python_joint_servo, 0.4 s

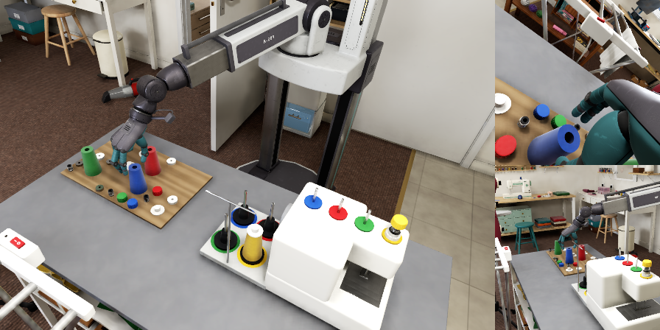R joints 17 78 120 12 -42 -20, 724 -160 109, 1 0 -100, 100 -6 1, 56, tips 15 12 122, 24 82 123, 6 84 123, -9 31 78, -19 32 70. Torso joints 694. Base. Camera 1201 523 798, -65 -39 -65, -56 82 6
arm.servo_j([0.293, 1.359, 0.120, 0.215, -0.732, -0.347])
arm.gripper.move(0.056)
arm.move_thumb(0.015, 0.012, 0.122)
arm.move_index(0.024, 0.082, 0.123)
arm.move_middle(0.006, 0.084, 0.123)
arm.move_ring(-0.009, 0.031, 0.078)
arm.move_little(-0.019, 0.032, 0.070)
torso.move(0.694)
base.move(0.000, 0.000, 0.000)

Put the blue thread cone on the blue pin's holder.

arm.servo_j([0.293, 1.325, 0.125, 0.224, -0.697, -0.358])
arm.gripper.move(0.046)
arm.move_thumb(0.015, 0.017, 0.122)
arm.move_index(0.024, 0.080, 0.123)
arm.move_middle(0.006, 0.080, 0.123)
arm.move_ring(-0.009, 0.030, 0.076)
arm.move_little(-0.017, 0.032, 0.069)
